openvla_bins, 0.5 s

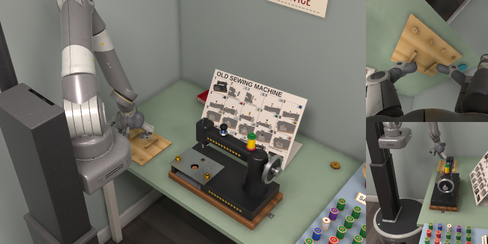R -202 60 1927, 6 58 81, -99 -6 12, 43, tips 0 -34 158, 30 124 158, 0 32 160, -30 124 157. Base. Camera 1321, -2 -78 -62

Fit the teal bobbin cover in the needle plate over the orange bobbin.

86 119 161 133 70 85 72 128 128 128 128 128 128 128 128 128 128 128 128 128 128 128
